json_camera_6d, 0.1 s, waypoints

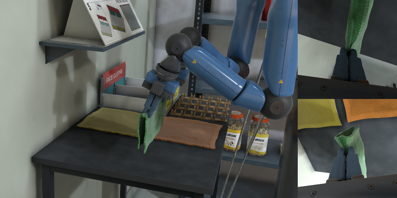R 45 -7 1380, -38 85 36, 88 45 -13, 7. L -2 39 1219, -39 85 36, 88 45 -13, 7. Base. Camera 1395, 6 -95 -30
{"right": {"position": [0.045, -0.007, 1.380], "rotation": [0.273, -0.272, 0.923, 0.883, 0.452, -0.128], "gripper": 0.007}, "left": {"position": [-0.002, 0.039, 1.219], "rotation": [0.271, -0.265, 0.925, 0.882, 0.454, -0.128], "gripper": 0.007}, "base": [0.000, 0.000, 0.000]}

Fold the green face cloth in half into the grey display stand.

{"right": {"position": [0.045, -0.008, 1.380], "rotation": [0.272, -0.267, 0.924, 0.882, 0.453, -0.129], "gripper": 0.005}, "left": {"position": [-0.001, 0.040, 1.220], "rotation": [0.271, -0.264, 0.926, 0.883, 0.452, -0.130], "gripper": 0.006}, "base": [0.000, -0.001, 0.000]}
